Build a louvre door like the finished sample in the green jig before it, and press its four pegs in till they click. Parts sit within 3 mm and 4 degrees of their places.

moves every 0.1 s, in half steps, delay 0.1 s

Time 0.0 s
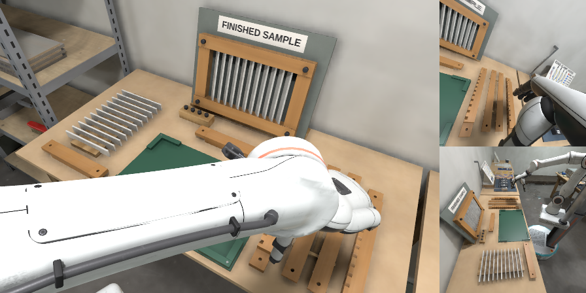C545 R542625320499600500582501557136t521485675i530648677m506649678r482650673l460647646e429536251

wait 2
Ri501500500m501500500r500485502l500497502
Ri503500500m502500500r501441491l502469509
Rm503500500r502417458l509424494
Ri502501500r503433425l510416454
Rr502472437l506449436
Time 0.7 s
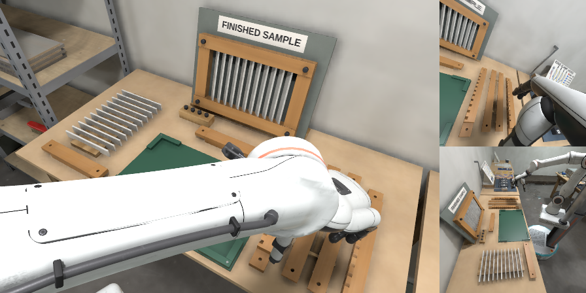C545 R542625320499600500582501557136t521485675i533649677m509649678r484561627l468567635e428536251

Rr501496469l501488453
R500500500r501500493l500502480
Ri501499500r500500497l501502492
R504502500500504500500t500506502i501494501m500494500r500500498
R513504503500510500500t500511501i500490500m500488500
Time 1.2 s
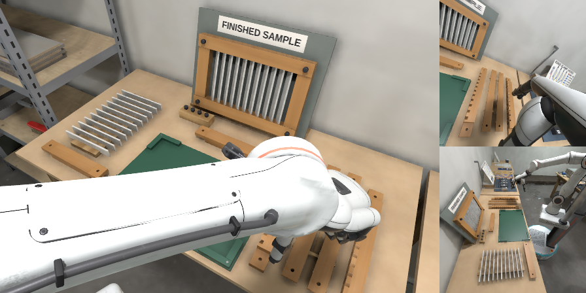C545 R542626320499600500583501556136t521485676i534641679m509647678r486557594l470556585e429536251

R527510509500518500500t500511501i500494499m500488500
R543514514500528500500t500511500i500496498m500488500
R556520518500536500500t500511500i500493499m500488500
R563524522499542498500t500512500i500489500m500488500
R567526522501546497500t500511500i500489500m500488500
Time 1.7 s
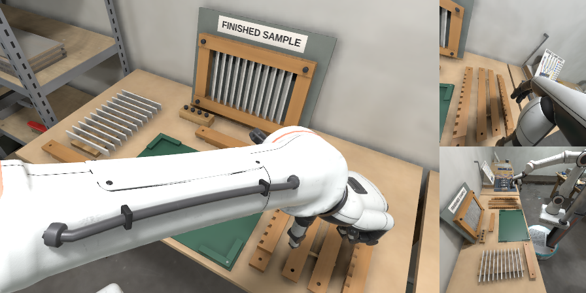C545 R554630324498600500595502531100t522506677i533628678m509626678r486557594l470556585e441534257

R570526523501548497500t500511500i500488500m500488500
R573526524500548496500t500510500i500489500m500488500
R574528525498548496500t500509500i500489500m500488500
R571528525498548496500t500509500i500488500m500488500
R573526524498550496500t500509500i500489500m500495500
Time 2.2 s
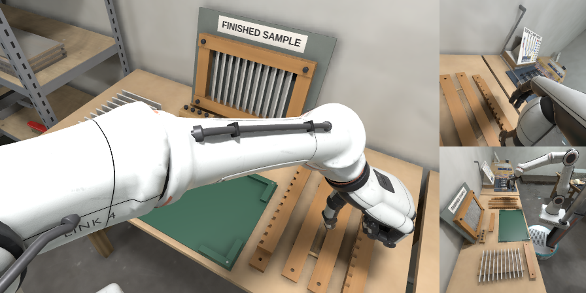C545 R573638330498600500599502486065t522521677i533609678m509606678r486557594l470556585e462537272

R570524523501548497500t500509500i500495500m500496500
R562524520499542498500t500501500i500498500m500497500
R548518514499532498500t500508499i500494499m500493499r500501497l500500498
R532512510499524498500t500503500i500499500m500499500r500501500l500499500
R518506504499514498500t500506499i500497499m500499499r500500499l500500499
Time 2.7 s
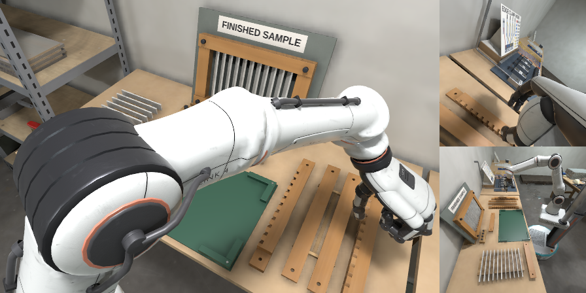C545 R588644335499600500588501453046t522532676i533600678m509599678r486557592l470555584e479547286

Rt500499500i500502500m500503500r500500502l501500501
R500498500501500497500
Rr500500501
R499498498
R499502498
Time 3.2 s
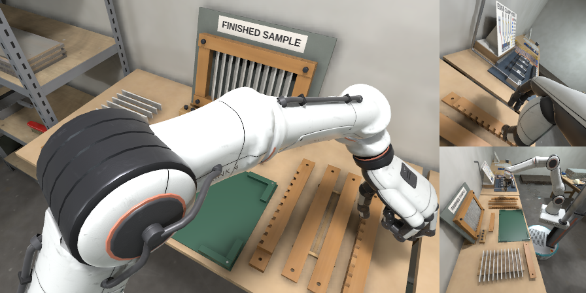C545 R589644336500600500587500451049t522531676i533602678m509602677r486557594l470555585e480547287

R499514498e501516502
R499530498e501534502
R499546498e501546502
R499550498e503546501
R498548496e501544502
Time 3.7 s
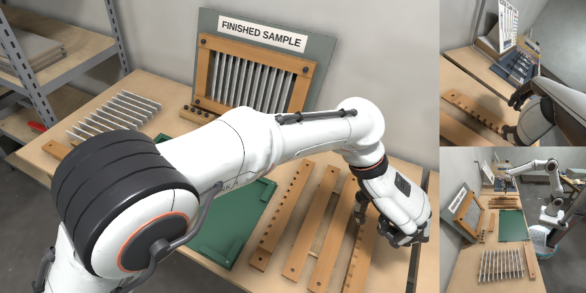C545 R589654336500600500587500451049t522531676i533602678m509602677r486557594l470555585e480556287

R498544496e501544502
R499534498e500542500
R499520498e497534499
hold
hold
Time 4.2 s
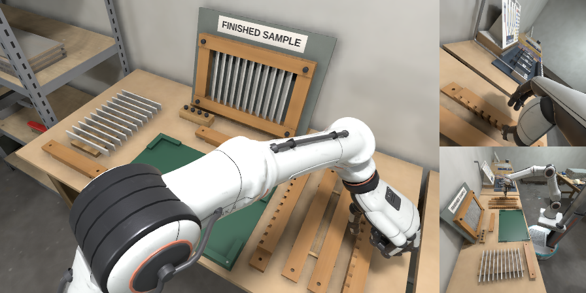C545 R589662336500600500587500451049t522531676i533602678m509602677r486557594l470555585e480565286

hold
hold
hold
R497500499
R497504499
R499506498
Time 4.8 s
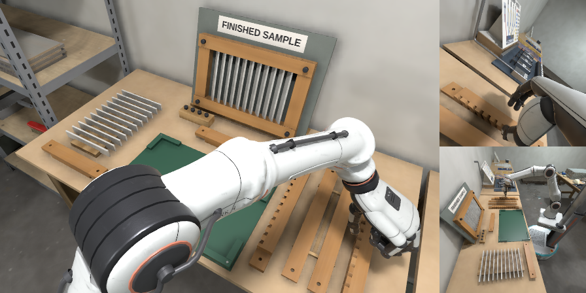C545 R589662336500600500587500451049t522531676i533602678m509602677r486557594l470555585e480565287

R499508498
R499508498
R497506499
hold
hold
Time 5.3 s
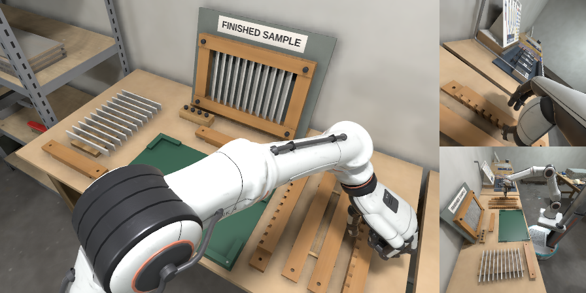C545 R589664336500600500587500451049t522531676i533602678m509602677r486557594l470555585e480565287

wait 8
R498498496
hold
hold
hold
R502502499498500501500
R502510499
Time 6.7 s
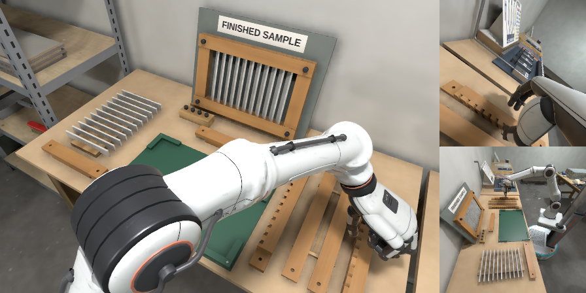C545 R589664336500600500587500451049t522531676i533602678m509602677r486557594l470555585e480565287

R501522497
R501530497500502500500
R501534497
R499532498500500500500
R499528498
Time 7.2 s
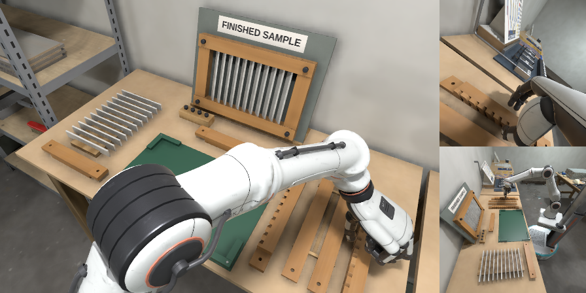C545 R589672335499600499587501450049t522531676i533602678m509602677r486557594l470555585e483567289

R499520498
R499514498
R499508498
hold
hold
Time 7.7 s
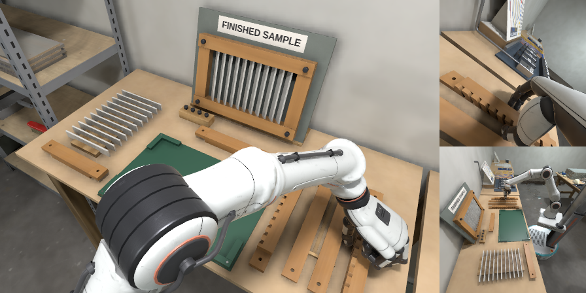C545 R590676335499600499587500450049t522531676i533602678m509602677r486557594l470555585e484568290

hold
Rt500505500i500496500m500495500
Rt500511500i500490500m500490500
Rt500511500i500489500m500489500
Rt500501500i500501500m501500500
Rt501511497i499497499m500497498r500500497l500500498
Rt502523493i499492497m499491496r500500496l501500496
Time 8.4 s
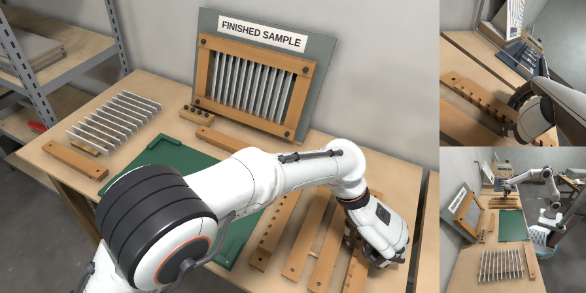C545 R590676335499600499587500450038t522537677i534596678m509596678r486557594l470555585e484568290

Rt502527491i499487496m499487495r500500496
Rt502525492r500500496l501501496
R499496498t502527492i498485496m500485495r500500496l501501496
R499492498r500501496
R499482498r500501496l500501497
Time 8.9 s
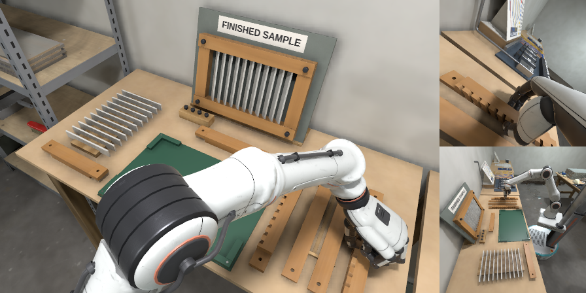C545 R589676335499600499587500450034t522540676i534595677m509595677r486557587l470556578e484568290

R499470498m499486495r500501496l500501497
R493460499500502500500
R483454502500506500500r499501497l500501497
R465456507500512500500
R443466511500520500500r499502498l500501498
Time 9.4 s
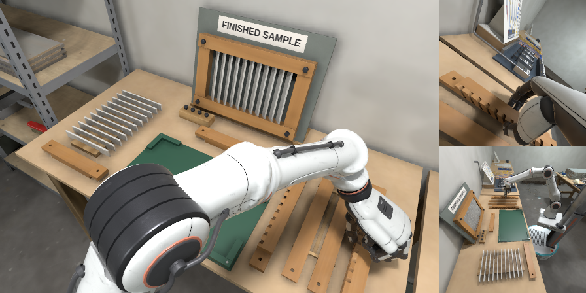C545 R587668336499600499585500447034t522540676i533595677m509595677r486558581l469558574e480565288

R421482516500528500500
R404492519500534500500
R394496520500536500500r500502499l500501500
R394500520501536502500
R392500521499538503500
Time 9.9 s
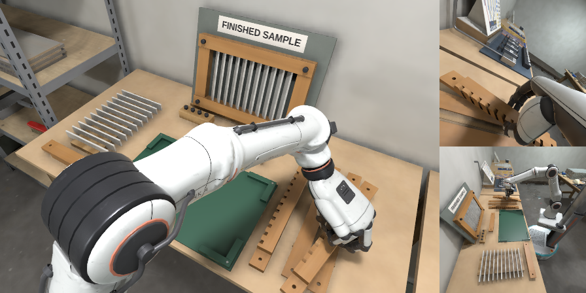C545 R564664341501600500567499426034t522540676i533595677m509595677r486561580l469559572e471562290

R395500520499538503500
R394500520500538504500
R391500520500538504500
R392498521501538502500
R392498521501538502500
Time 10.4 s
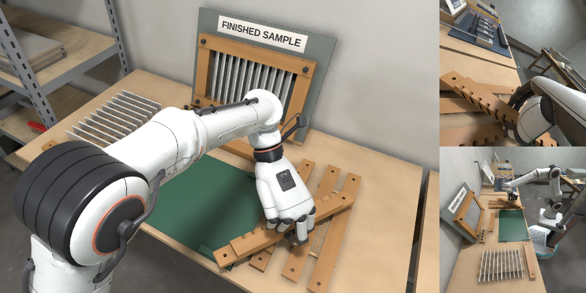C545 R535664347502600500537500407034t522540676i533595677m509595677r486561580l469560572e465562294

R391500520500538504500
R395500520500538504500
R394498520499538503500
R393498519499536503500
R391500520501538502500
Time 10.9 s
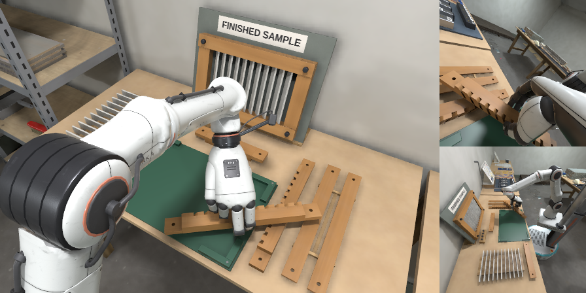C545 R507664353503600499502499400034t522540676i533595677m509595677r486561580l469560572e460563298

R394500520501538502500
R393498519502538504500
R393498519502538504500
R397498519501538502500
R404502518499534503500
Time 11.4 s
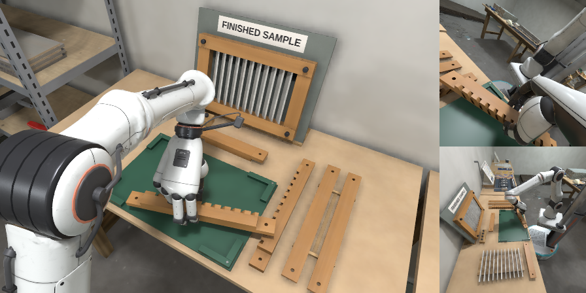C545 R478664359504600499468500405034t522540676i533595677m509595677r486561580l469560572e454563300

R418508515502528504500
R442512509502520504500
R466514504502514504500
R484514499
R495508498
